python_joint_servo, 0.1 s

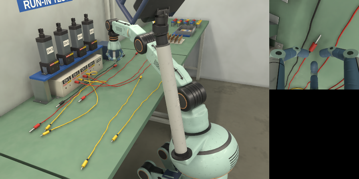R joints 16 41 35 3 90 154, 640 -166 44, 1 -1 -100, -98 -18 -1, 28, tips 0 -22 133, 19 11 133, -19 11 133. Torso joints 30. Base. Camera -434 888 631, 57 -67 -48, -77 -64 -3
arm.servo_j([0.275, 0.716, 0.612, 0.060, 1.564, 2.689])
arm.gripper.move(0.028)
arm.move_thumb(0.000, -0.022, 0.133)
arm.move_index(0.019, 0.011, 0.133)
arm.move_middle(-0.019, 0.011, 0.133)
torso.move(0.030)
base.move(0.000, 0.000, 0.000)

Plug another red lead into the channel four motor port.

arm.servo_j([0.273, 0.705, 0.695, 0.059, 1.492, 2.687])
arm.gripper.move(0.031)
arm.move_thumb(0.000, -0.024, 0.133)
arm.move_index(0.020, 0.012, 0.133)
arm.move_middle(-0.021, 0.012, 0.133)
